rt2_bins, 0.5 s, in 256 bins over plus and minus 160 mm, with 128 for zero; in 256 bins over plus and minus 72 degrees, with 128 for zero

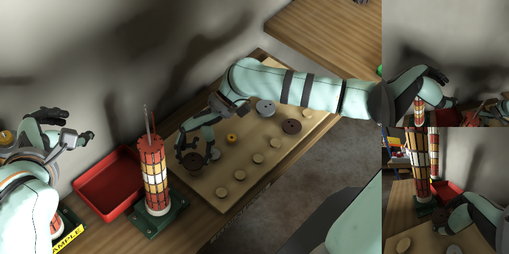R 465 -53 55, -41 50 -77, 77 64 1, 24, tips 13 14 104, 13 65 105, 5 36 57. L 469 181 380, 8 -81 -57, -100 -9 -1, 40, tips 13 -13 104, 18 -65 105, 4 -66 105. Base. Camera 32 378 949, 44 -43 -79, -71 -70 -2

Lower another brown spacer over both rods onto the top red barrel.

0 126 139 219 128 129 101 227 128 128 128 128 128 128 128 129 125 128 128 128 128 128 128 128 128 128 128 128 128 128 128 128 128 128 128 128
